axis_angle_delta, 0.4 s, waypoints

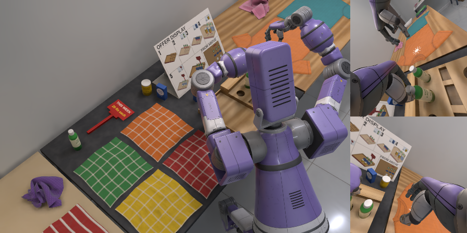R 637 -298 213, 0 0 -100, 96 27 0, 48, tips 15 15 125, 24 78 126, 6 78 125, -10 40 66. L 558 -149 141, 12 15 -98, -83 56 -2, 9, tips 15 -29 125, 15 -62 126, 6 -45 65, -10 -42 57. Base. Camera -501 544 1256, 62 -17 -77, -31 -95 -3

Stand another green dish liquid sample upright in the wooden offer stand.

right position: 0.0 0.0 0.0; gripper: 4.8; thumb: 0.0 0.1 0.0; index: 0.0 0.0 0.0; middle: 0.0 0.0 0.0; ring: 0.0 0.0 -0.1
left position: -0.1 -0.2 -0.8; gripper: 0.0; thumb: 0.1 -0.7 -0.2; index: 0.1 0.8 -0.2; middle: 0.0 0.0 0.0; ring: 0.0 0.0 0.0
